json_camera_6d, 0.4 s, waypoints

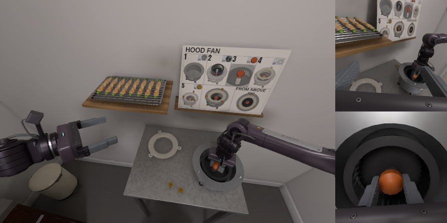R 249 278 668, 0 72 70, -92 -27 28, 38. L -193 57 415, 80 -23 56, 60 45 -67, 110. Base. Head 0 44. Camera 776, 0 -72 -70
{"right": {"position": [0.249, 0.278, 0.668], "rotation": [-0.390, 0.641, -0.661, -0.921, -0.271, 0.280], "gripper": 0.038}, "left": {"position": [-0.193, 0.057, 0.415], "rotation": [0.094, -0.864, -0.495, 0.595, 0.447, -0.667], "gripper": 0.110}, "base": [0.000, 0.000, 0.000], "head": [0.005, 0.768]}

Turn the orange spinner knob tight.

{"right": {"position": [0.249, 0.277, 0.668], "rotation": [-0.389, 0.641, -0.662, -0.921, -0.271, 0.280], "gripper": 0.053}, "left": {"position": [-0.193, 0.057, 0.415], "rotation": [0.095, -0.863, -0.496, 0.595, 0.448, -0.667], "gripper": 0.110}, "base": [0.000, 0.000, 0.000], "head": [0.005, 0.768]}
